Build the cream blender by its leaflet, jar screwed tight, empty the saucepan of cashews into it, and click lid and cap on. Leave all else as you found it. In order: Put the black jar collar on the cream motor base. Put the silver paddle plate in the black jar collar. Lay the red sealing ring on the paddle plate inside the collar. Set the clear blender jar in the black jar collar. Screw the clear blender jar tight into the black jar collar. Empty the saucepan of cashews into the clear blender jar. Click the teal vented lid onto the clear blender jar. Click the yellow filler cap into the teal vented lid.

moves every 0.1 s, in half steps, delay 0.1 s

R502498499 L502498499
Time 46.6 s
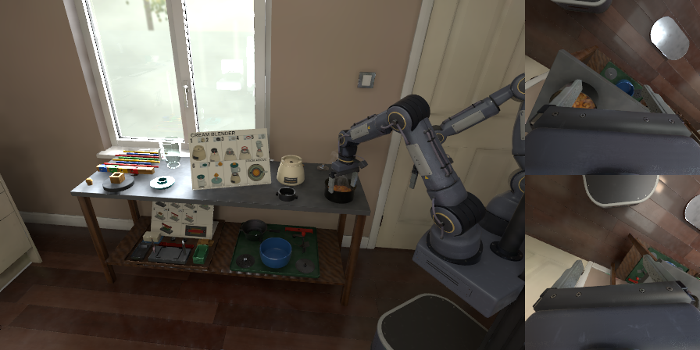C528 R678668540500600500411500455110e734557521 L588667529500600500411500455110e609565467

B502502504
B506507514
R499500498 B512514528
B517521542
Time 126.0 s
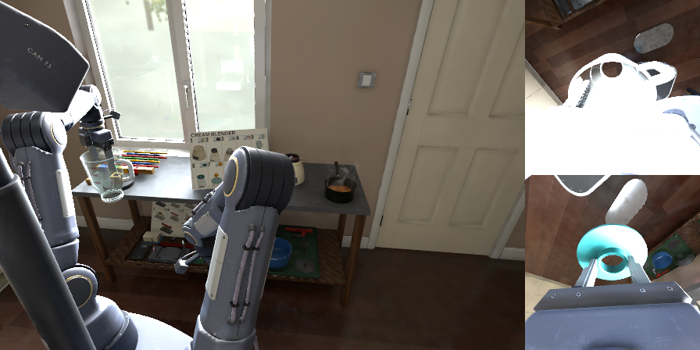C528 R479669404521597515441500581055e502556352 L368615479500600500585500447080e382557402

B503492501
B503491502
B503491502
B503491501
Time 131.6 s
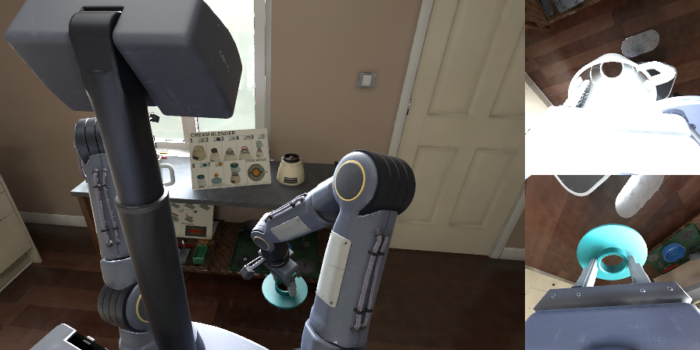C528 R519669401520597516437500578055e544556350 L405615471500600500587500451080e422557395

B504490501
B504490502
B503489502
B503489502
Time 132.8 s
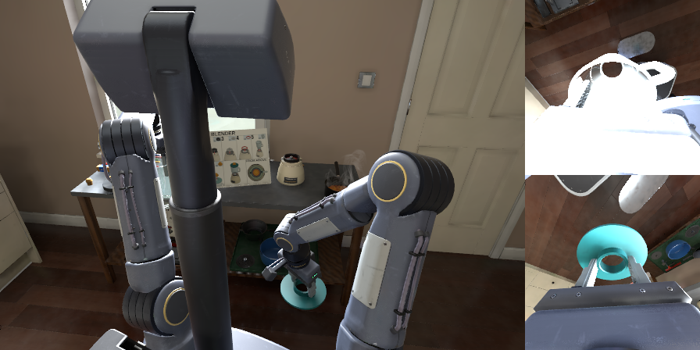C528 R533669400520597516436500577055e559556350 L417615469500600500588500452080e437557393

B504490502
B504490501
B504491502
B503491501
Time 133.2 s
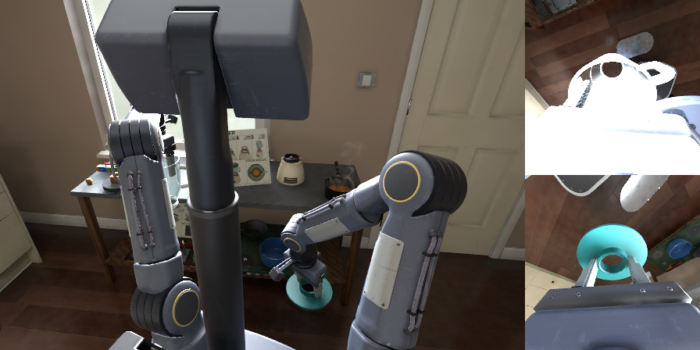C528 R536669400520597516436500577055e562556350 L421615468500600500588500452080e440557392

B503491501
B502491501
B502492502
B502493501
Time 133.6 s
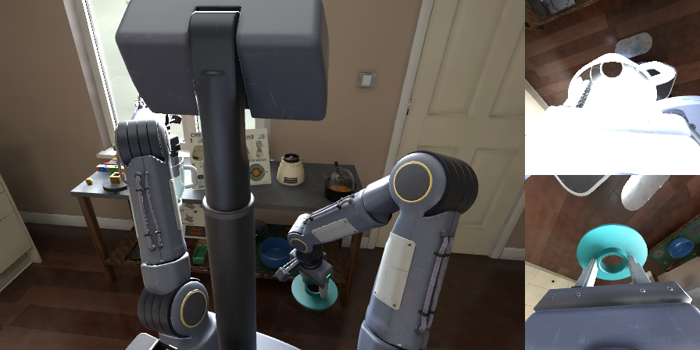C528 R540669400520597516436500577055e566556350 L424615468500600500588500453080e443557392

B503493501
B503493501
B502494501
B502495501
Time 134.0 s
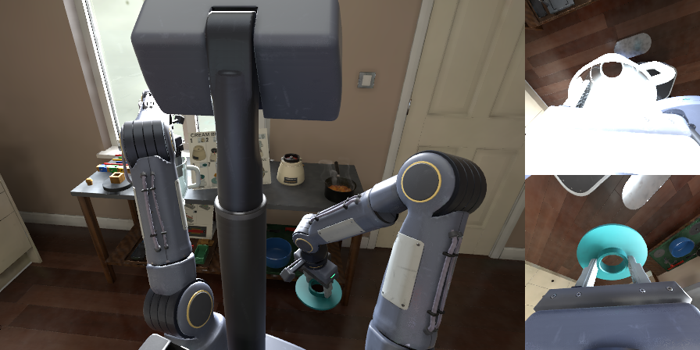C528 R543669400520597517436500576055e569556350 L427615467500600500588500453080e446557391

B501496501
B501496501
B501497500
B501497500
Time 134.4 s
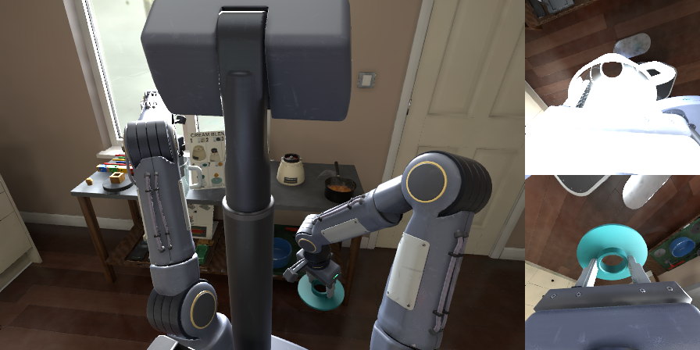C528 R544669399520597517435500576055e571556350 L428615467500600500588500453080e448557391

B501498500
hold
hold
B500499500
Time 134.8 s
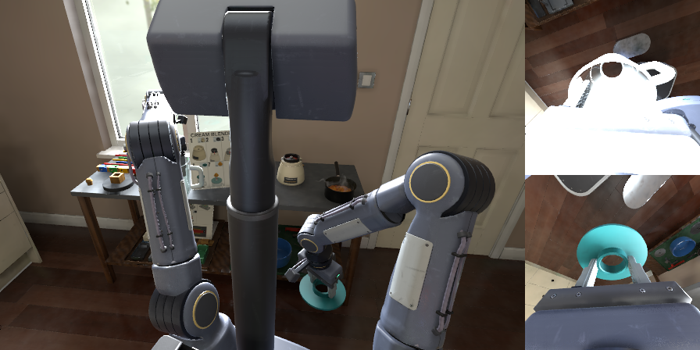C528 R545669399520597517435500576055e572556350 L429615467500600500588500453080e449557391

hold
B501498500
B501497501
B501496501
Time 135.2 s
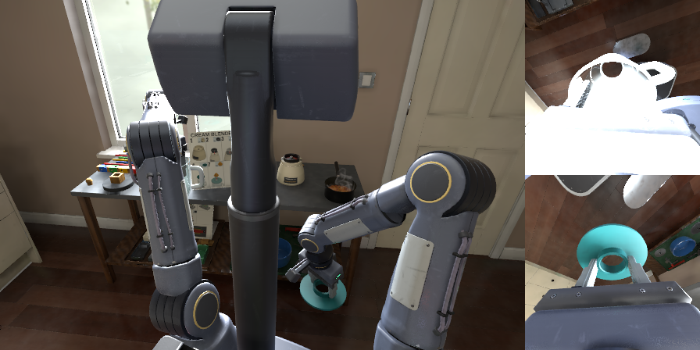C528 R545669399520597517435500576055e572556350 L429615467500600500588500453080e449557391

B501496501
B502496500
B502495501
B502493501
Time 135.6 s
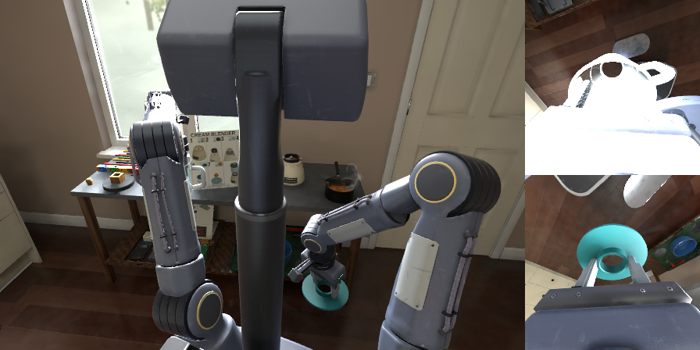C528 R547669399520597517435500576055e574556350 L431615466500600500588500453080e451557391

B502492501
B503492501
B503492501
B503491501
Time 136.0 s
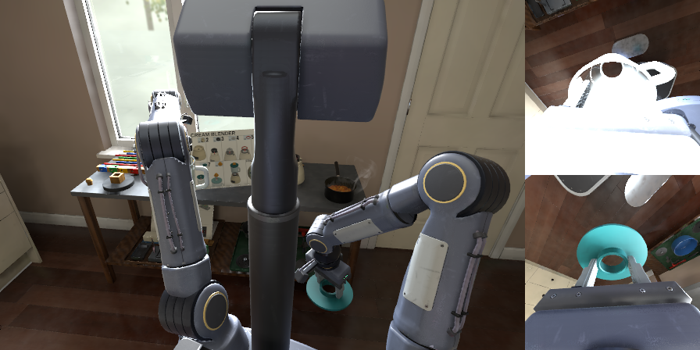C528 R550669399520597517435500576055e577556350 L434615466500600500589500454080e454557390

B503491501
B503491502
B504490502
B504489502
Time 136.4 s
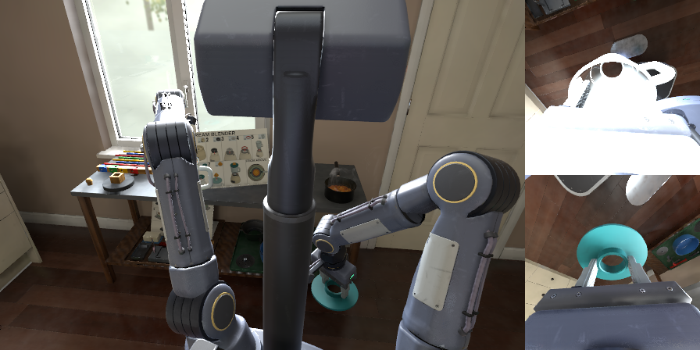C528 R554669399519597517435500576055e580556350 L437615465500600500589500454080e457557390

B504489501
B503490501
B503490502
B504489502
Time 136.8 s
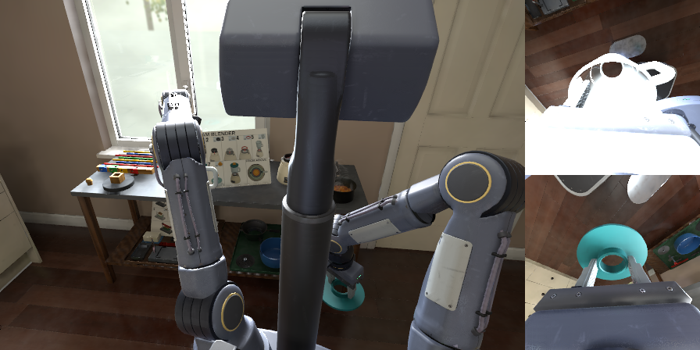C528 R558669399519597517434500575055e585556350 L441615465500600500589500454080e462557389

B504489502
B504489501
B503489502
B503489502
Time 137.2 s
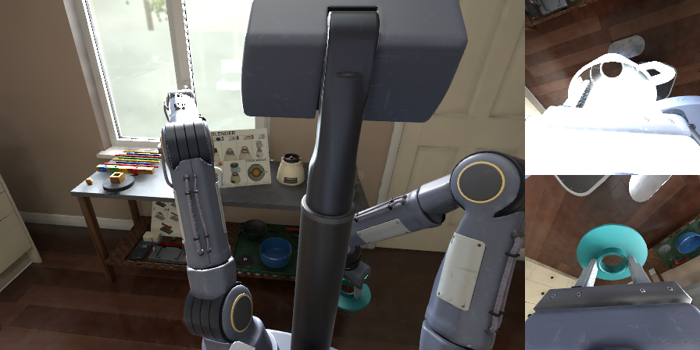C528 R563669399519597517434500575055e589556350 L445615464500600500589500455080e466557389

B503490502
B504491501
B504491501
B503491501
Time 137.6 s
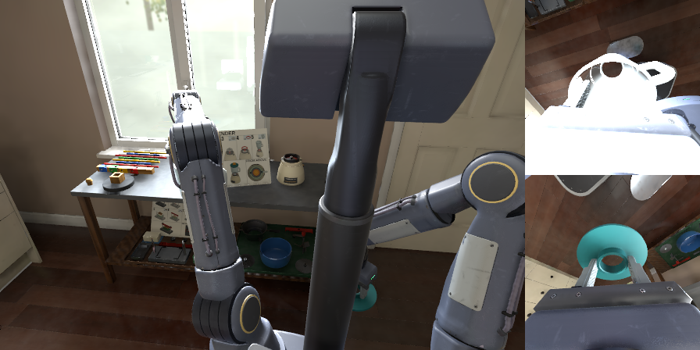C528 R566669399519597517434500575055e594556350 L449615464500600500589500455080e470557388

B502492501
B502492501
B503493501
B503493501
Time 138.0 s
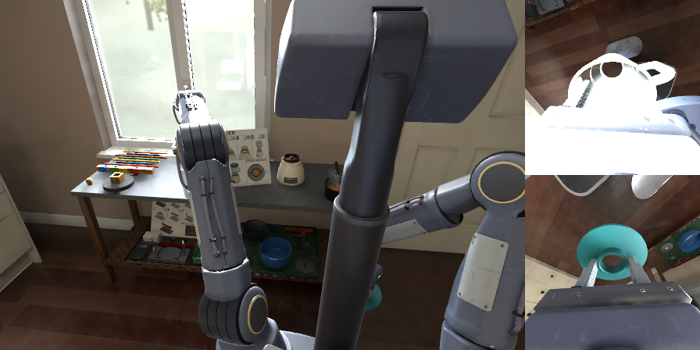C528 R570669399519597517433500575055e597556350 L452615463500600500590500455080e474557388

B502494501
B501495501
B501496501
B501497500
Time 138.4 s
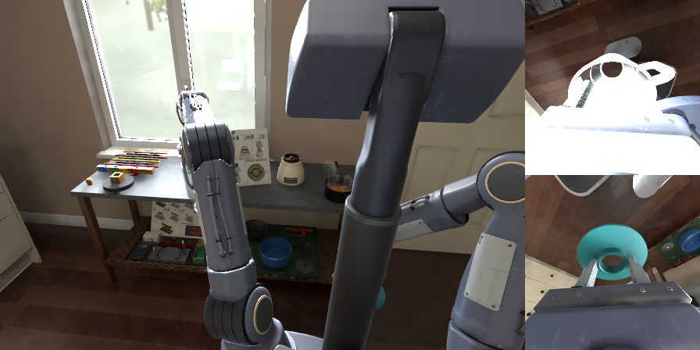C528 R572669399519597517433500574055e600556350 L454615463500600500590500456080e476557388

B501498500
hold
B500499501
hold
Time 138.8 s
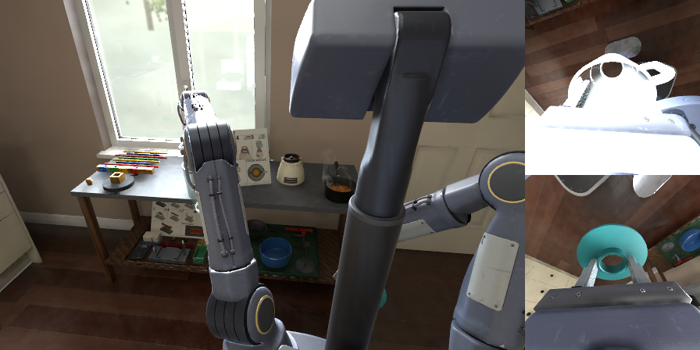C528 R573669399519597517433500574055e601556350 L455615463500600500590500456080e477557388

B501499500
B502498500
B503497500
B504496501
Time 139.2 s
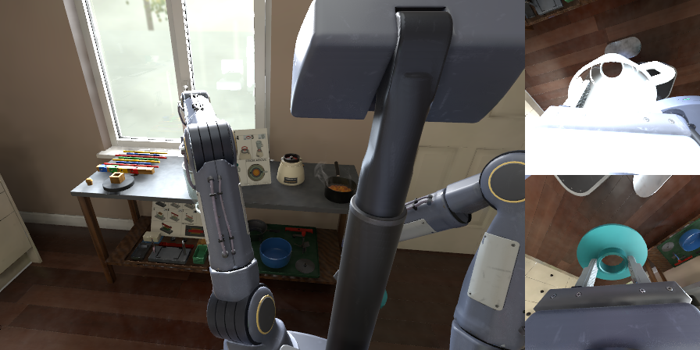C528 R573669399519597517433500574055e601556350 L455615463500600500590500456080e478557388

B505496500
B505495501
B505494501
B506493501
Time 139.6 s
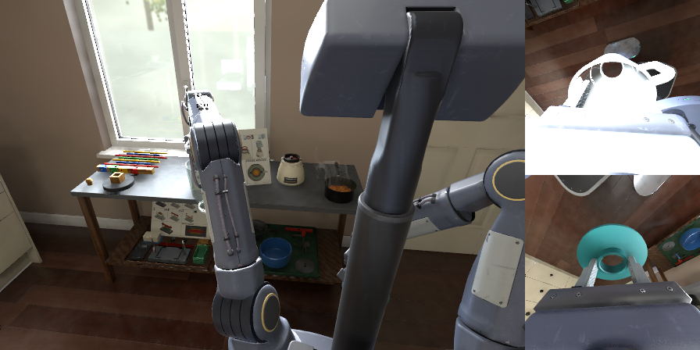C528 R576669401519597517433500574055e604556352 L457615464500600500590500456080e480557389

B507493500
B508493501
B508492501
B508492501
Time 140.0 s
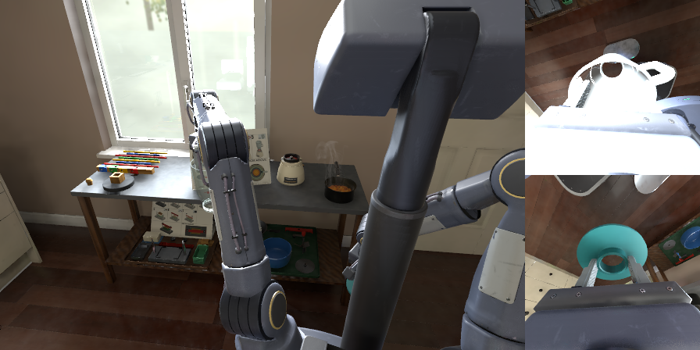C528 R579669402519597517433500574055e607556353 L461615465500600500590500456080e483557390

B508492501
B508492501
B507492501
B507492501
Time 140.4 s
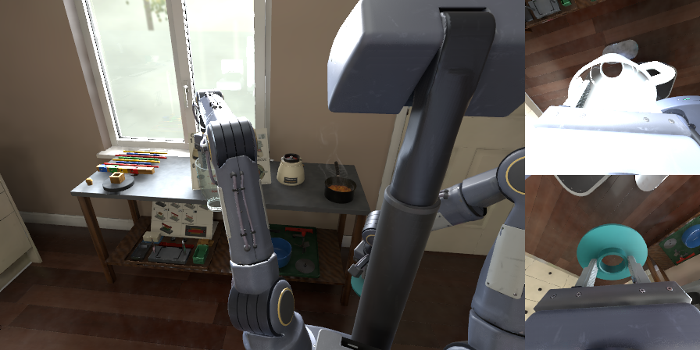C528 R583669404519597517433500574055e611556355 L465615467500600500590500456080e487557392

B507493501
B507493501
B506494501
B505494501
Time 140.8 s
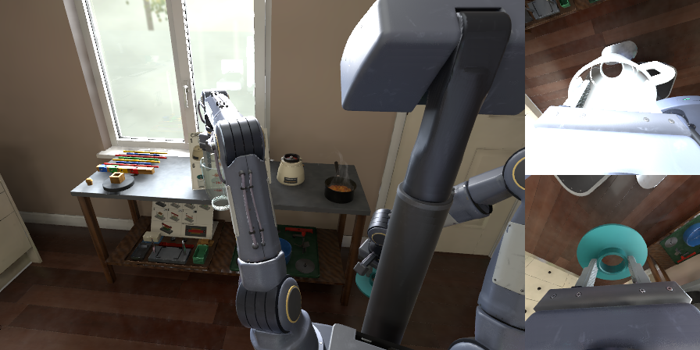C528 R587669406519597517432500574055e615556357 L468615468500600500590500457080e491557393

B505495501
B504496500
B503497500
B502497500
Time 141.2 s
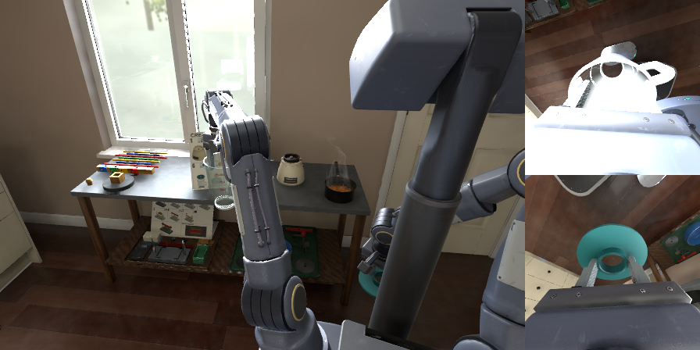C528 R589669407519597517432500574055e618556359 L470615469500600500590500457080e494557394

hold
B501499500
hold
B502499500
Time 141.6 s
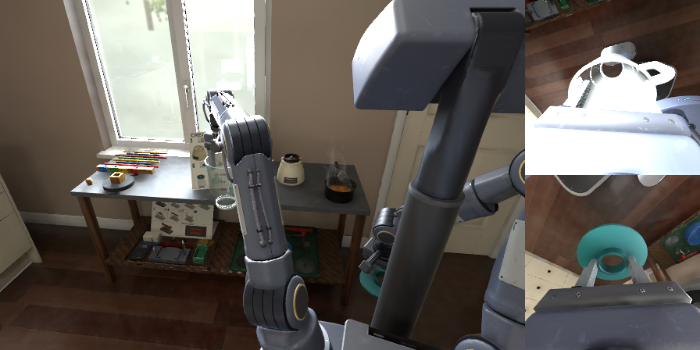C528 R590669407519597517432500573055e619556359 L471615470500600500590500457080e495557395

B502498500
B503497501
B504496501
B505495501
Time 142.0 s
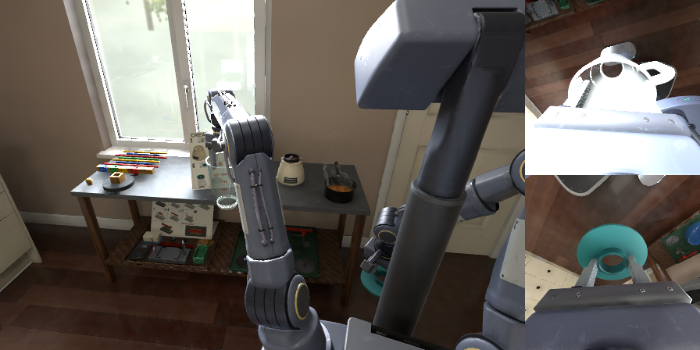C528 R591669408519597517432500573055e620556360 L472615470500600500590500457080e496557395

B505494500
B506494501
B506494501
B507493501
